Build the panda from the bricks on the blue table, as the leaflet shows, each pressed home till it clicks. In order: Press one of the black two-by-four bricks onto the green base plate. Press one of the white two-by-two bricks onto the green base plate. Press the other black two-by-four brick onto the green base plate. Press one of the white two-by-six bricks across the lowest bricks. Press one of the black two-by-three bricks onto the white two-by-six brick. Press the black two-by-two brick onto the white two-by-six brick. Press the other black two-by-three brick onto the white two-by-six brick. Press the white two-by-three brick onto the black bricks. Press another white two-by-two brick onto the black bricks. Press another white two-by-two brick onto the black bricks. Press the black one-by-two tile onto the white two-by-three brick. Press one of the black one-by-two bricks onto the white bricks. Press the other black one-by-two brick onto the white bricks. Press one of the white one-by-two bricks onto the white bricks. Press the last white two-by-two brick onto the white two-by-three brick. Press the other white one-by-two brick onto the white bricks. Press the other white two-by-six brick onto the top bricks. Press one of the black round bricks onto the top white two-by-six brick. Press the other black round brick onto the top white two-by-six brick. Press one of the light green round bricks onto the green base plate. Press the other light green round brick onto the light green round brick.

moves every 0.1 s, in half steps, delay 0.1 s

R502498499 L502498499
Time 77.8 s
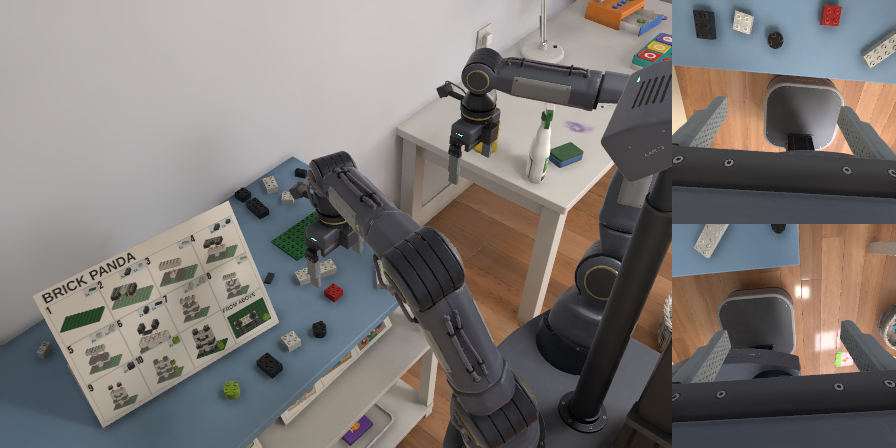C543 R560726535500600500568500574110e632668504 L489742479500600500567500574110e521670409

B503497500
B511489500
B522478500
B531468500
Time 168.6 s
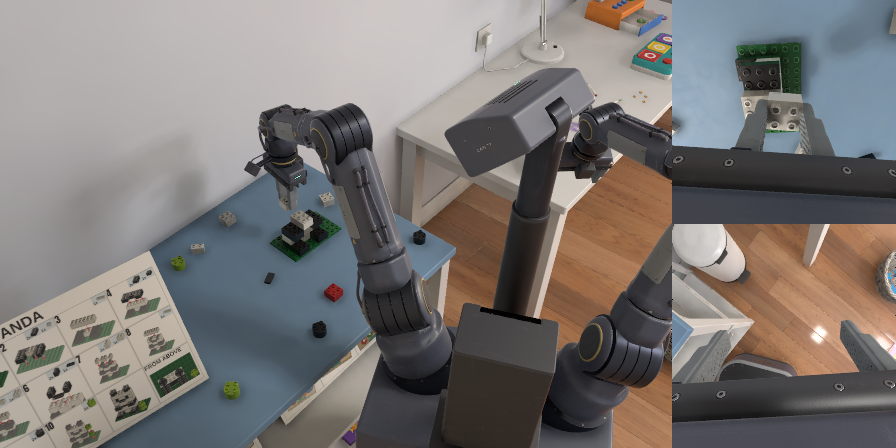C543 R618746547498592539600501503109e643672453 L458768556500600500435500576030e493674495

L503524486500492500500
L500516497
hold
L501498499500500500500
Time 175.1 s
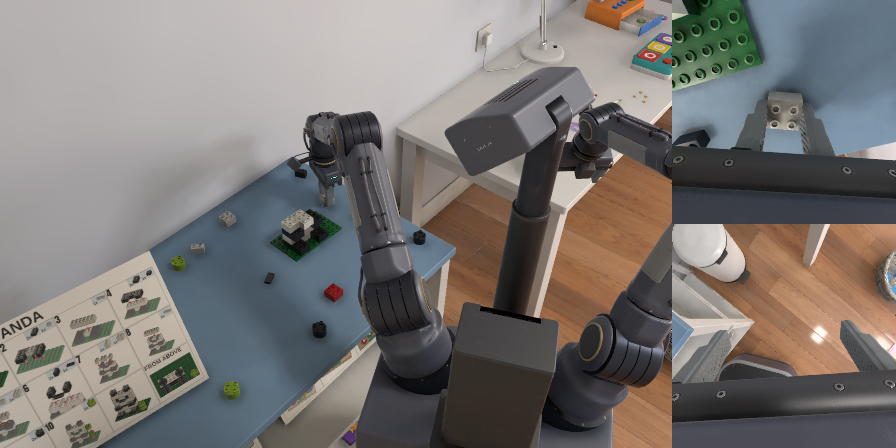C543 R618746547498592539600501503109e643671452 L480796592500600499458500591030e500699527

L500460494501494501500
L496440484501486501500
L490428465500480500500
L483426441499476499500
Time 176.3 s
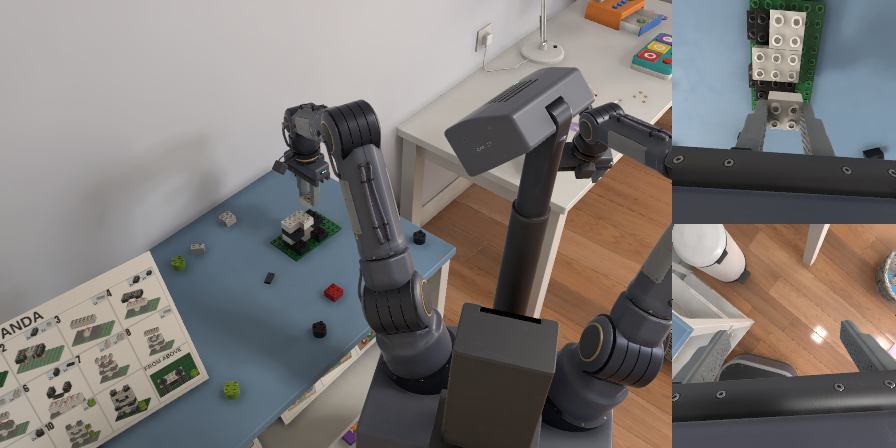C543 R618746547498592539600501503109e643671453 L470772564500600500428500570030e497676500

hold
hold
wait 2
L503500500
L503502500
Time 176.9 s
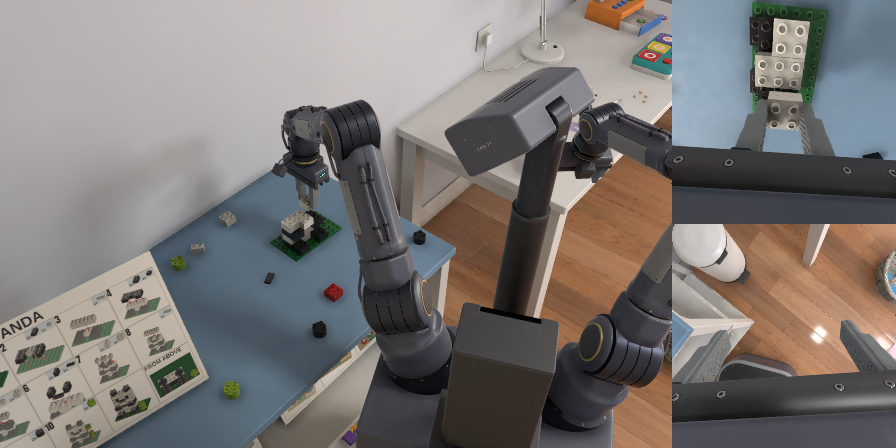C543 R618746547498592539600501503109e643671453 L470773563500600500428500569030e497676500

L503504500
L501508499
L501516499
L500520497
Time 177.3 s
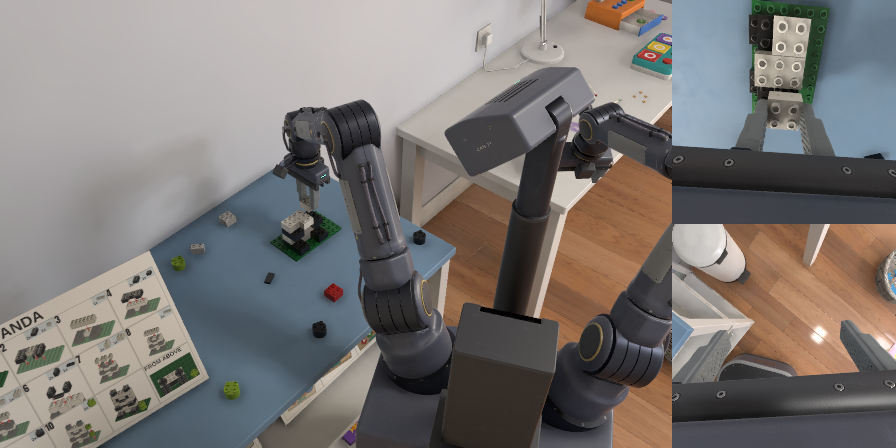C543 R618746547498592539600501503109e643671453 L470774563500600500428500569030e497676501

L500520497
L500516497
L500512497
L499508499
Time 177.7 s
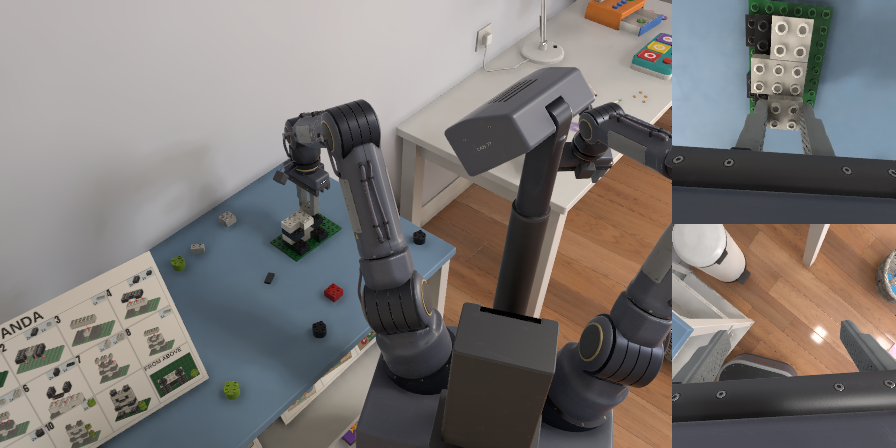C543 R618746547498592539600501503109e643671453 L470779563500600500428500569030e497677503

L501502499
L503500497
hold
L499502499
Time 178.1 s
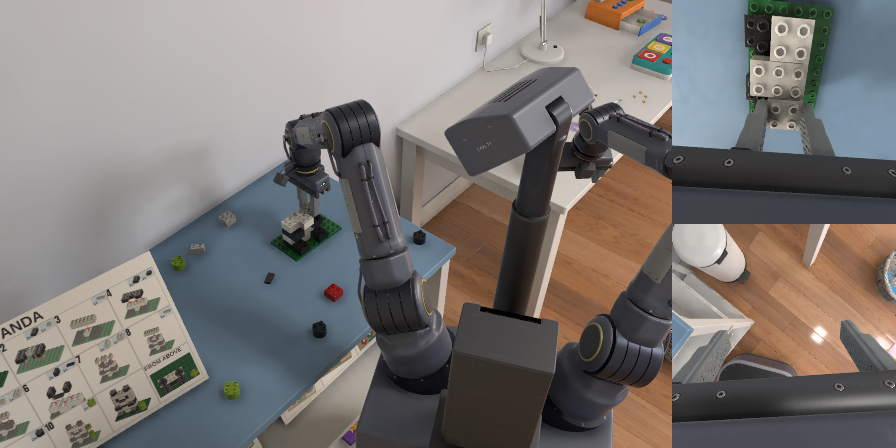C543 R618746547498592539600501503109e643671453 L470780563499600500428500569030e497677503

L499510499
L499518499
L499518499
hold
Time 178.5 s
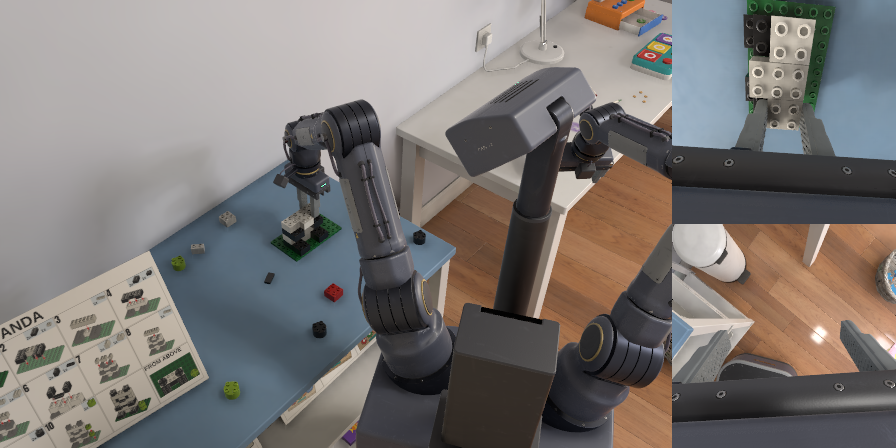C543 R618746547498592539600501503109e643671453 L470780563500600500428500569030e497678504

L499514499500500500500
hold
L500512497
L500506497
L500498497500500500510
hold
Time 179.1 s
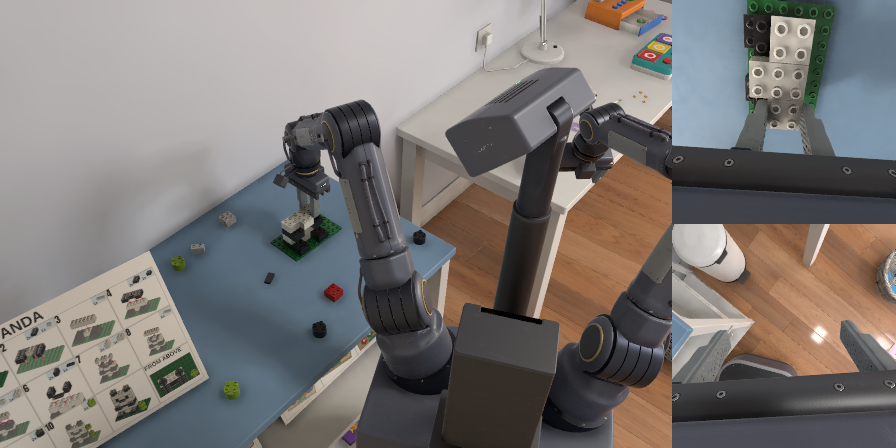C543 R618747547498592539600501503109e643672453 L470780563500600500428500569030e497678504

hold
L501496499
L501494499
L501482499
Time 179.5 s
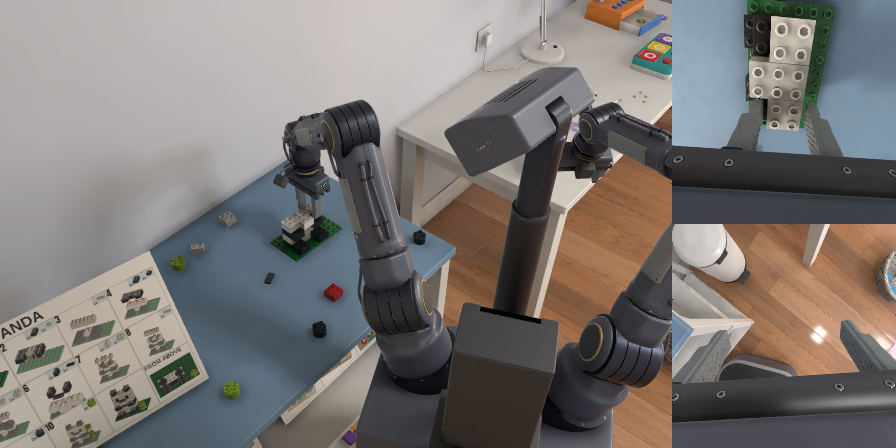C543 R618746547498592539600501503109e643672453 L470780563500600500428500569040e497678504

L499470496500502500500
L491456483500508500500
L483452466500518500503
L473462448500534500500
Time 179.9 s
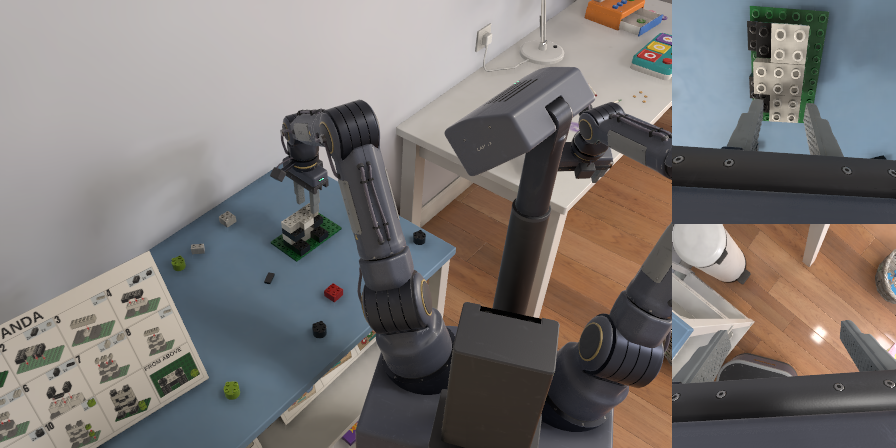C543 R618746547498592539600501503109e643671453 L469774561500600500431500572040e496676500

L464478434500548500504
L454490418500554500500
L448494407500556500505
L447502406500558500500
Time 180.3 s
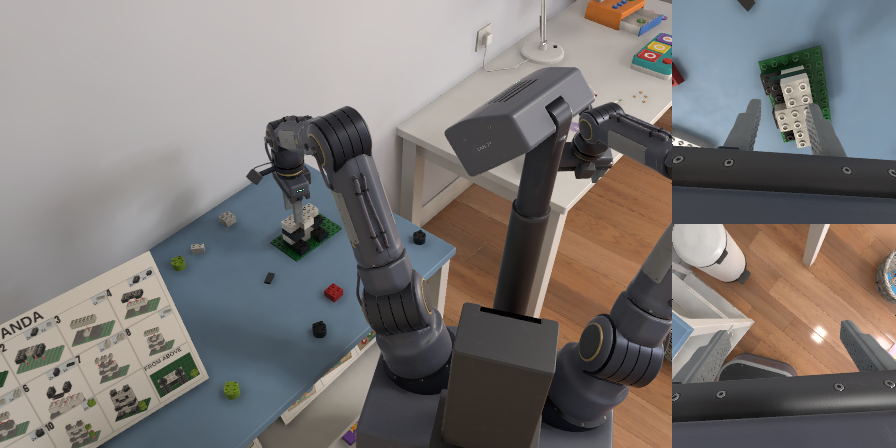C543 R618746547498592539600501503109e643671453 L460770546500600500459500591046e492672488

L450512408500560500500
L453528417500560500500
L463542430499558501503
L474558452499552501500
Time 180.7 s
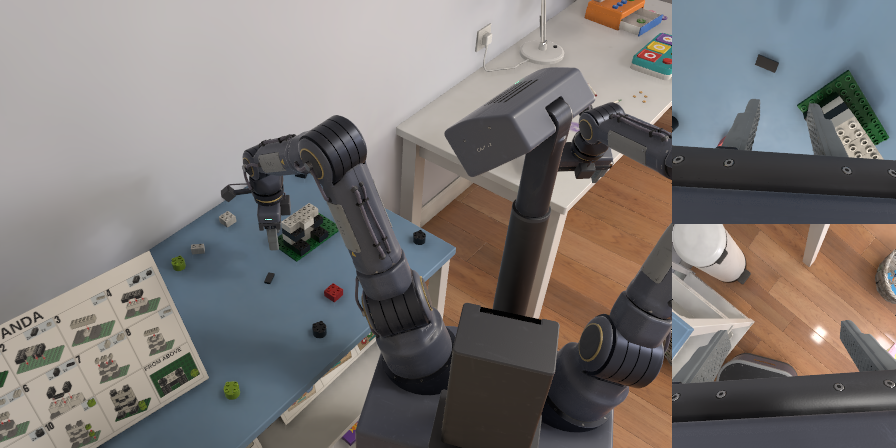C543 R618746547498592539600501503109e643672453 L450774529500600501500499600049e489670478

L484564470500542500500
L493552484500524500500
L499536493500510500500
L501516499
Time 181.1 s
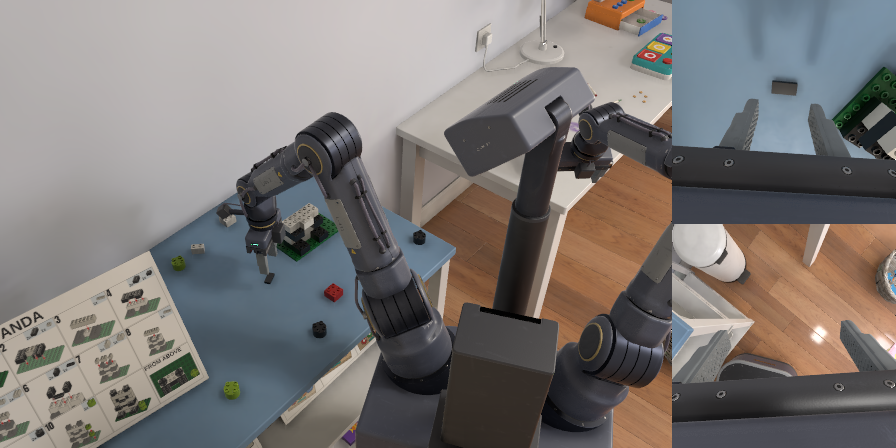C543 R618746548498592539600501503109e643672453 L447786523500600500525500597049e487672483

L501504499
hold
hold
L501512499
L501528499
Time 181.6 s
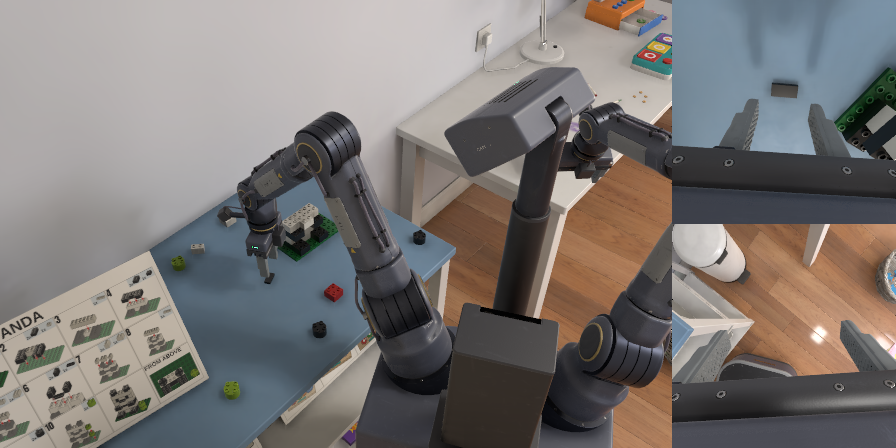C543 R618746547498592539600501503109e643671453 L447787523500600500526500597049e487672485

L500538497
L500538497
L501534499
L501526499
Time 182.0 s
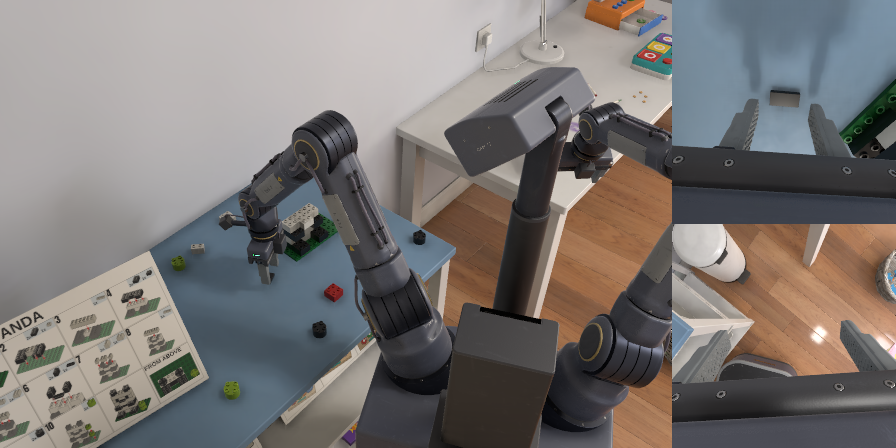C543 R618746547498592539600501503109e643672453 L447794523500600500525500597049e485675490

L500514497
L500504497500500500460
L501498499500500500460
L500498500500500500460
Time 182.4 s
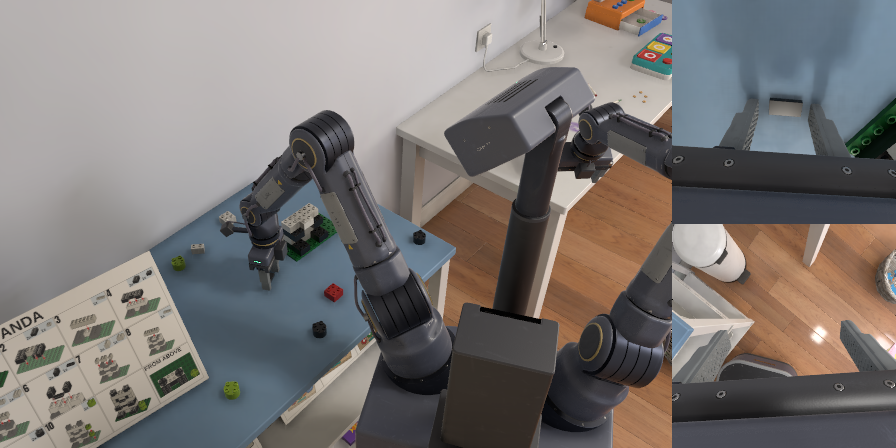C543 R618746547498592539600501503109e643671453 L447798523500600500526500597049e484677493

L501498499500500500460
L501498499500500500469
hold
L500496497
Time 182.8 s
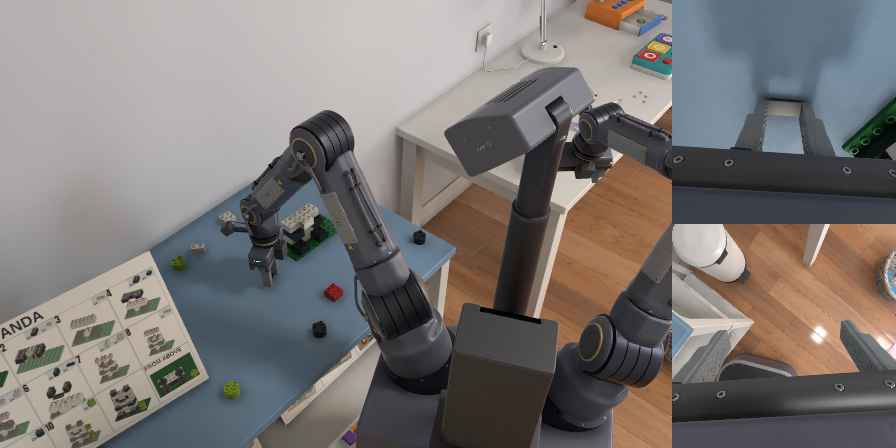C543 R618746547498592539600501503109e643671453 L447798523500600500526500597031e484677493

L500482497500502500500
L500464500501506501500
L506438506501514501500
L514416517500524500500
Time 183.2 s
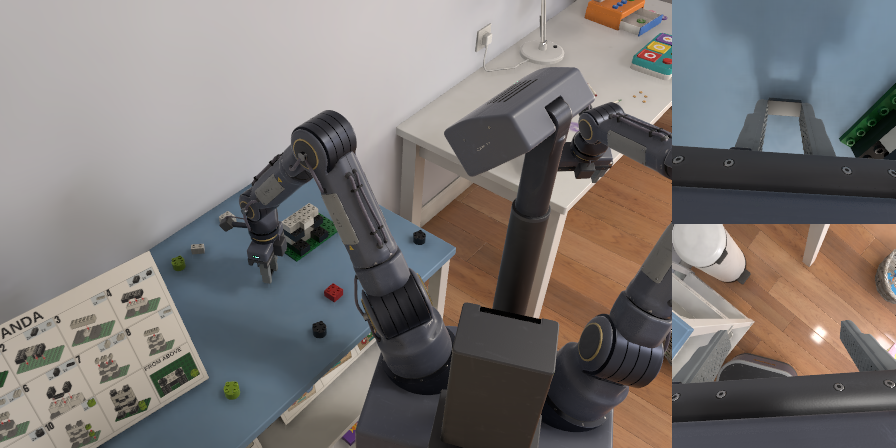C543 R618746547498592539600501503109e643671453 L447793524500600500529500596031e485675491

L530408535499532499500
L547414558500536500500
L563438579500536500500
L568462587500534500500
